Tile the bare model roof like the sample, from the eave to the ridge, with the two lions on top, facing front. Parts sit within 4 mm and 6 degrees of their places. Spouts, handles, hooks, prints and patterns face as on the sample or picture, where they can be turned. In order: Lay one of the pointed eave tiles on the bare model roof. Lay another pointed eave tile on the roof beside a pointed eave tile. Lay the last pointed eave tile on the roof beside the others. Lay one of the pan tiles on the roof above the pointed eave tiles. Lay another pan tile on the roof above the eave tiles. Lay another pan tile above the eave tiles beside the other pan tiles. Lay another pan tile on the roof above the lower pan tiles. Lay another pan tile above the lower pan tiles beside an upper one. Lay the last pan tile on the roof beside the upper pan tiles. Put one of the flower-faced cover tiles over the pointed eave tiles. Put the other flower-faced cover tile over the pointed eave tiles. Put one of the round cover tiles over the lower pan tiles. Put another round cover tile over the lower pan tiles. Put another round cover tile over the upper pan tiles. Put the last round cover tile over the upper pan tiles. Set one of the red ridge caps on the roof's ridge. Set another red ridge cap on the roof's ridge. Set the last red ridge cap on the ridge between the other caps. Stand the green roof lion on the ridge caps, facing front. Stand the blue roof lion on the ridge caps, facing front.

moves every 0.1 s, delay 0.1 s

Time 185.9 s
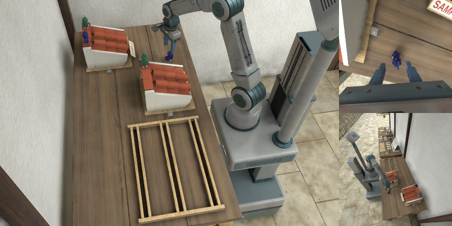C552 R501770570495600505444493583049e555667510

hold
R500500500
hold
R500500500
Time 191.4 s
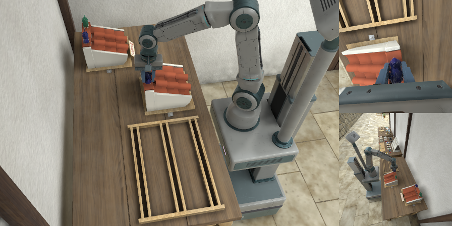C552 R480750492493600500401493489029e565659484

R500507500
R500505500
R500502500
R500501500
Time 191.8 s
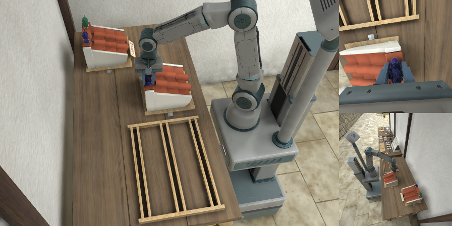C552 R479753492494600500401494488029e563659484

hold
hold
R500501500500500500516
hold
hold
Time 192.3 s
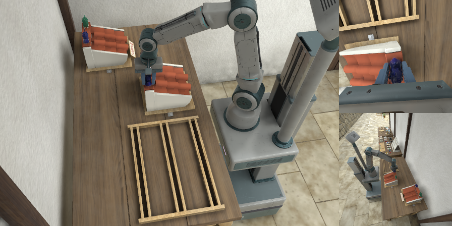C552 R479753492494600500401494488044e563659484

hold
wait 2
R501490500
R502479500
R504468500
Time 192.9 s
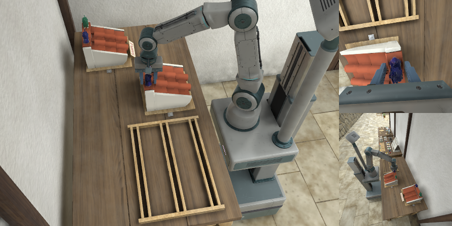C552 R480751492494600500401494488045e564659484

R508462500
R522460498500500498500
R536462495499500497500
R539469495499500497500
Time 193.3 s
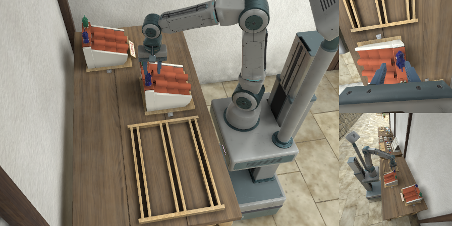C552 R486735491495600500401495488045e572657480

R535476496499500497500
R527482498500500497500
R520486498500500498500
R512491498
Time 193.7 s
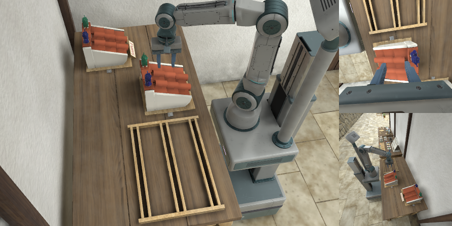C552 R501724489498600499401498488045e587656473

R506495499
hold
hold
hold
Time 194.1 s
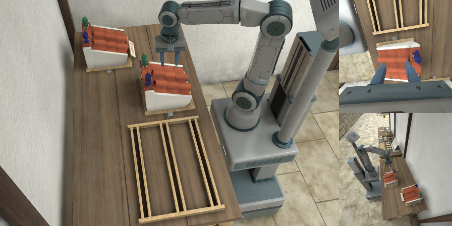C552 R502723489499600499401499488045e589656472

hold
hold
hold
hold
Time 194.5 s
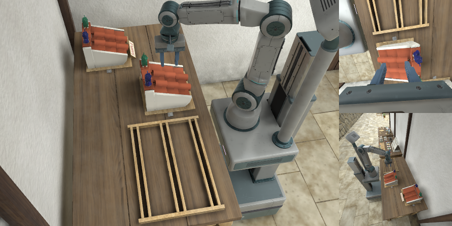C552 R502723489499600499401499488045e588656472

hold
hold
hold
hold
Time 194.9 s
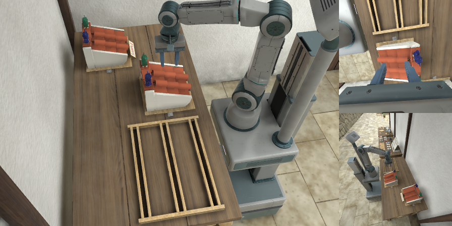C552 R502723489499600499401499488045e588656472

done
